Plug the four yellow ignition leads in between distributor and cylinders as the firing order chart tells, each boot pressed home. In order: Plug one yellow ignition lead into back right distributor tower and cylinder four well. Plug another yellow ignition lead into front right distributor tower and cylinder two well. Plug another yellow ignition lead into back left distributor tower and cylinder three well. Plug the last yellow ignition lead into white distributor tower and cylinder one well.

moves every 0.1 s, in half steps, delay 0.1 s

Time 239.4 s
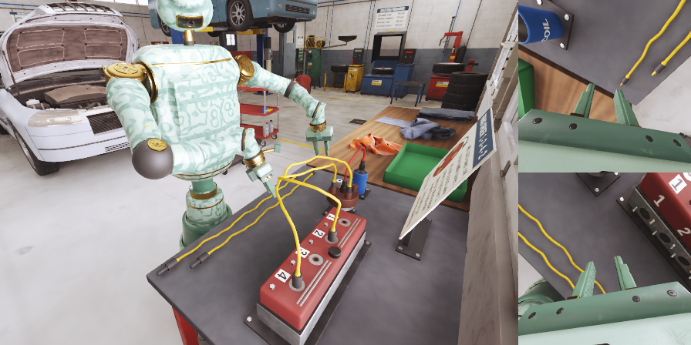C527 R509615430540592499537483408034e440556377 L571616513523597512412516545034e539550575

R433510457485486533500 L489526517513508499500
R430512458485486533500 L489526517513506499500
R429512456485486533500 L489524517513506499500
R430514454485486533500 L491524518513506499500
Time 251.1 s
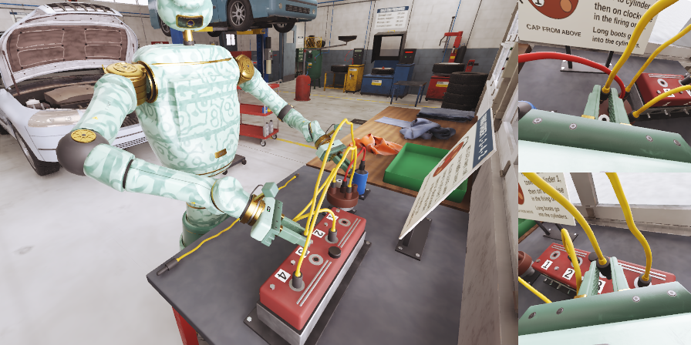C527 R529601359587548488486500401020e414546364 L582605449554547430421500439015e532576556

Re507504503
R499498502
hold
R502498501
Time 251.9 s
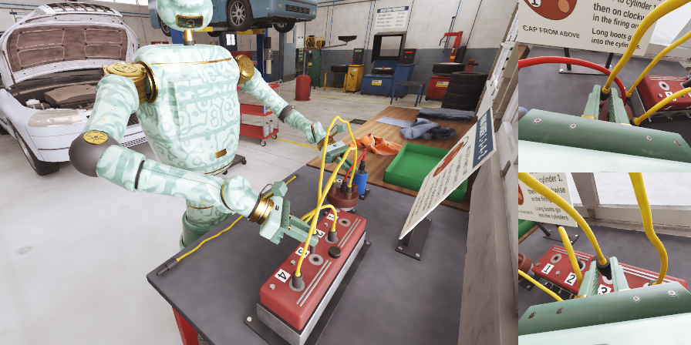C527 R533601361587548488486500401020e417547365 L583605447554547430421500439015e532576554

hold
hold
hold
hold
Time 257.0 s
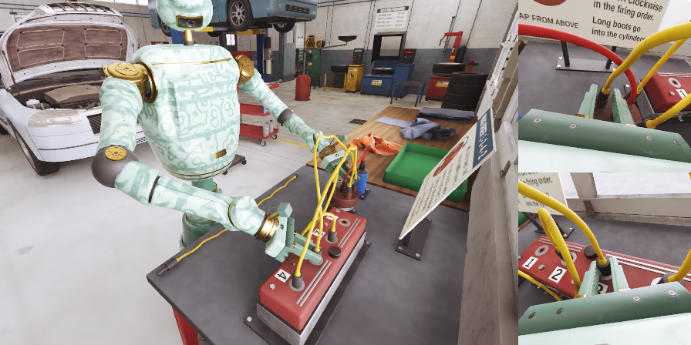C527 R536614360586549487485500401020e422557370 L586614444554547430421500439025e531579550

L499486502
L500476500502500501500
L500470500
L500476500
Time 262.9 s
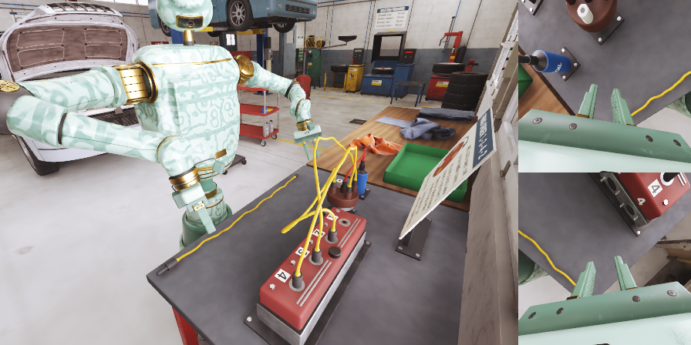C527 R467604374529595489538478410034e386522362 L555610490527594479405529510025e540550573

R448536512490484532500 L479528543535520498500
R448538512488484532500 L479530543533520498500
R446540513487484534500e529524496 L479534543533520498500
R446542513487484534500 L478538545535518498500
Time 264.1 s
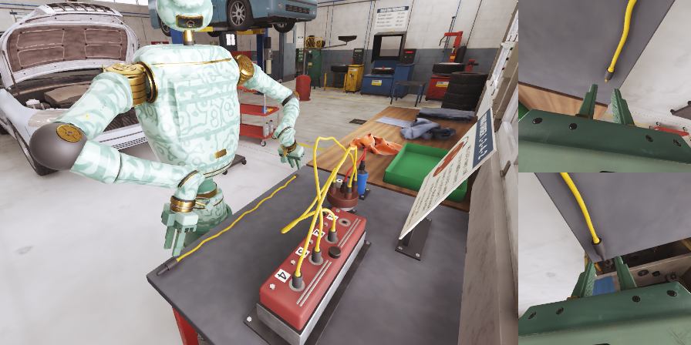C527 R434633382471589464575498434034e404542362 L542634518532588534422504562025e538562567

R486514503497496507500 L493512512509506499500
R495506502499498504500
L500500500
hold
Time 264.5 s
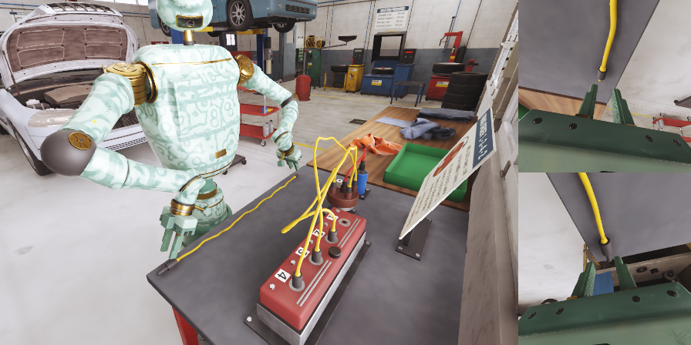C527 R431635382468586461577500436034e406545363 L541636520533586538424501565025e537564566

R500500500500500500497 L500500500500500500503
R501506498 L503508497499498502500
R504516495501500498500 L505516493
R506528496 L507526492499498502500
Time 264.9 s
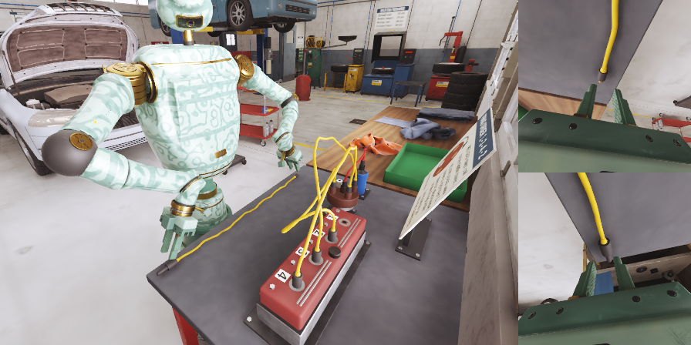C527 R431636382467586461577500436031e406546363 L541637520532587538424500564028e537564565

R506534496501502498500 L507532492
R503532497 L506534496500498500500
R501528498 L501530498
R498522499 L500522500
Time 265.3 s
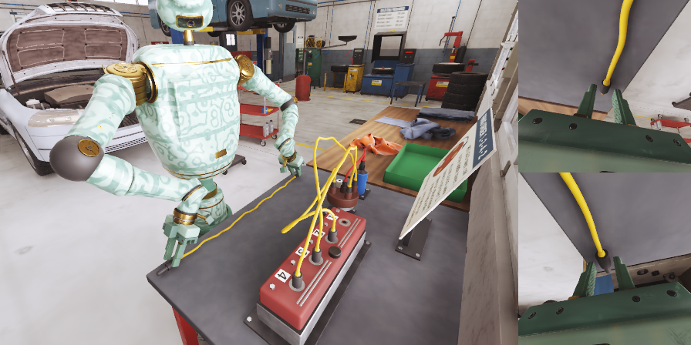C527 R432643381468587462576500436031e408549364 L542644519531587539423499563028e536567563

R499514502 L500514500
R499506502 L498508499
hold
hold
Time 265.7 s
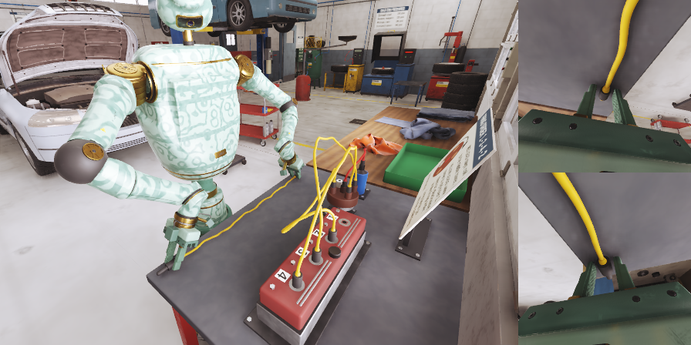C527 R432646381468587462577500436031e409551365 L542646519532587539423500564028e536569562

R500500500
hold
hold
R500502500
hold
hold
R500502500500500500469 L500502500500500500472
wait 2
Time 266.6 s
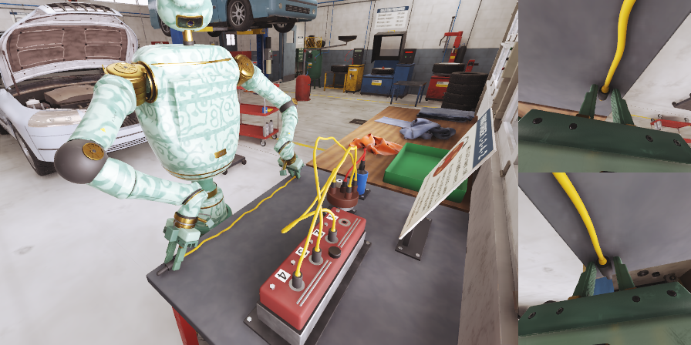C527 R432646381468587462577500436030e409551365 L542646519532586539423500564015e535569562

hold
hold
hold
R510476495501500496500 L507478492494500500500
R521448491503500493500 L513450483489500500500
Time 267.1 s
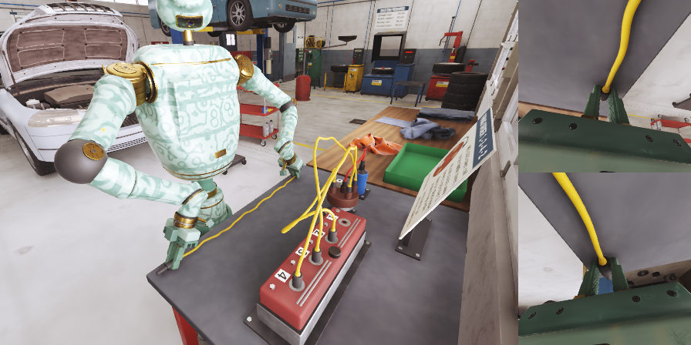C527 R432646381468587462577500436020e409551365 L542646518531587539423499564015e535569562

R530422488502502488500 L517422479487498501500
R535408486504502484500 L520406476485498501500
R538400485504502484500 L524398471485498501500
R542398484505502482500 L525398469482498502500
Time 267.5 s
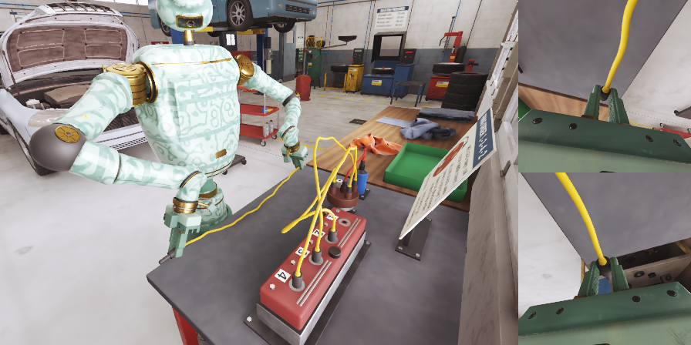C527 R439629379477591465576494435020e403542362 L546629513531590529422506563015e539562566

R549404484506504479500 L528404466478496502500
R554412487508508473500 L531410463471494502500
R558426488510510468500 L532426461467490502500
R557440490511510466500 L530440460464490503500
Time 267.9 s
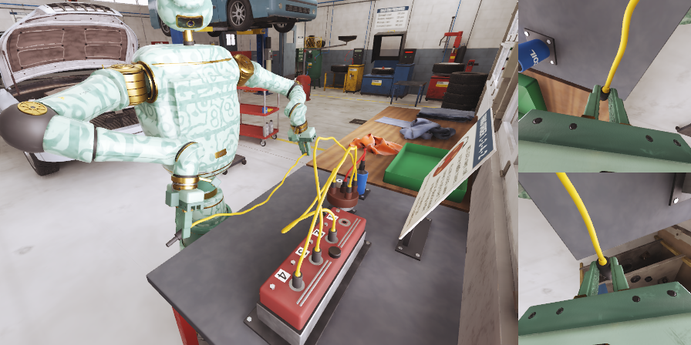C527 R449609376491595470571485432020e395532360 L553610506529595514420516558015e542551569

R559448491509512465500 L530448460464490505500
R559452493510512463500 L530452462463488503500
R560456500512512464500 L529458464463486503500
R560462506511514466500 L524462464464486503500
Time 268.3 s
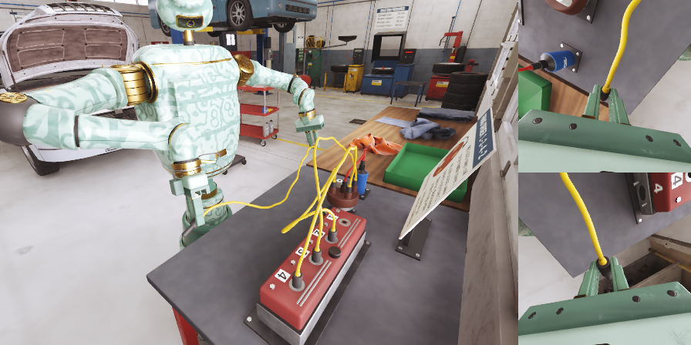C527 R462599374513596477560474424020e389528361 L559600498527596492415528545015e542544574

R565470514513516466500 L521466463466486506500
R568476524513516466500 L519474462466484506500
R568482528513516466500e525500497 L514480463466484506500
R567484532512518468500e527504496 L511482466468482505500
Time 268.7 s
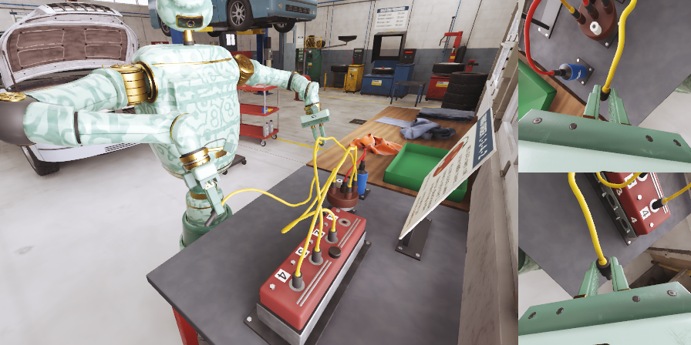C527 R476593378533593483544469416020e390528361 L564594490525592471410533527015e541541577

R571484534514518469500 L509484465467482507500
R577486534514518469500 L509484465467482507500
R588492532514518469500 L508490467467482507500
R599498534514518469500 L505496470467482507500
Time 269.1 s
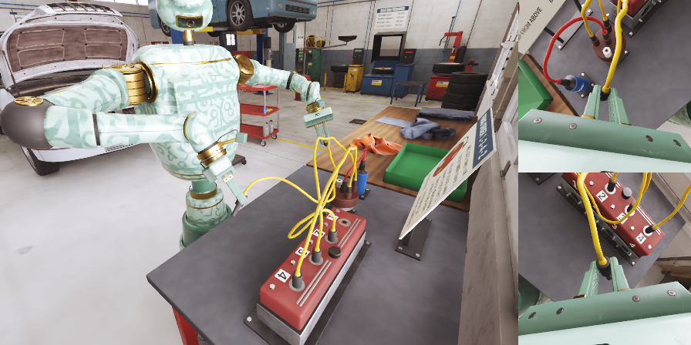C527 R491590385551585486525470408020e398530360 L566591482527585454406533506015e540541579

R607502533513518471500 L501502470469480509500
R610504532513518471500 L498508471469480509500
R608506531513516473500 L499514474469480507500
R609506529510516474500e582542525 L499518476469480507500
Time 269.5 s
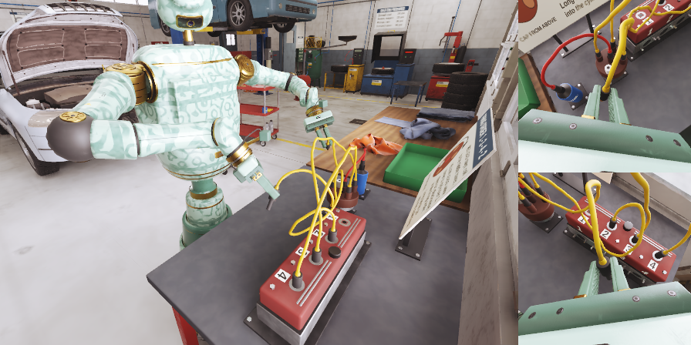C527 R514590391565575487507477403020e414537362 L566592476530574440405527485015e538543580

R611508530510516474500e582542532 L496518477469480509500
R610510527512516475500 L497520475469480509500
R609514523513516473500 L501524468469480509500
R606520515513516473500 L509528461469480507500
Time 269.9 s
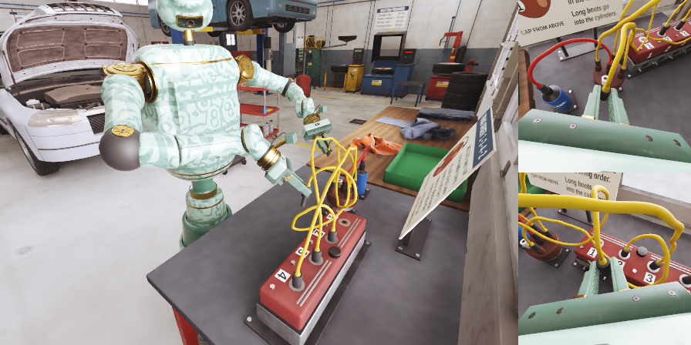C527 R537592397575564485492486401020e431546368 L566596471535562430407515466015e536549580

R595530502510516474500 L521534450472482506500
R582538493509514478500 L530540443474484505500e481584450
R563536488507512481500 L529536447481486505500
R543528489506508485500 L522526459486490503500
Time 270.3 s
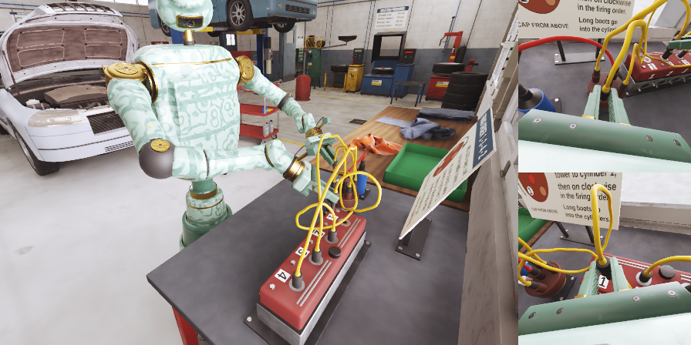C527 R556598397583552481480497402020e443557379 L571604460542550424412503453015e531565573

R521516495 L512512479
R506506500 L502504494
hold
hold
